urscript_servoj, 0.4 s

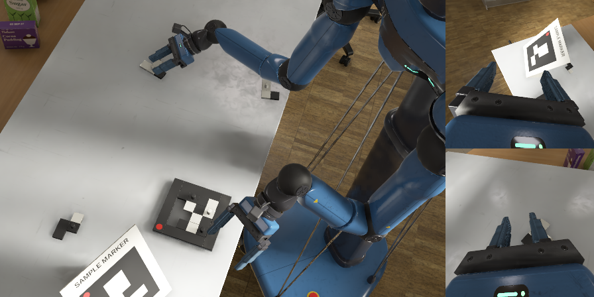R joints 65 7 76 59 -59 98, 437 -590 76, 86 -10 -50, -9 -100 3, 41. L joints -20 2 137 -26 -95 -158, 514 164 332, 74 20 -64, 26 -97 0, 94. Torso joints 775. Base. Camera 823 633 1662, -25 -46 -85, -93 37 8
servoj([1.1335, 0.1159, 1.3346, 1.0280, -1.0373, 1.7149]) # right
rq_move(145) # right
servoj([-0.3441, 0.0386, 2.3958, -0.4521, -1.6513, -2.7607]) # left
rq_move(0) # left
set_torso([0.775])
set_base([0.000, 0.000, 0.0000])

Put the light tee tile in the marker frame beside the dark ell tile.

servoj([1.2018, 0.2939, 1.1812, 0.8869, -1.2715, 1.6841]) # right
servoj([-0.3432, 0.0385, 2.3957, -0.4520, -1.6512, -2.7609]) # left
set_base([0.000, 0.000, 0.0001])
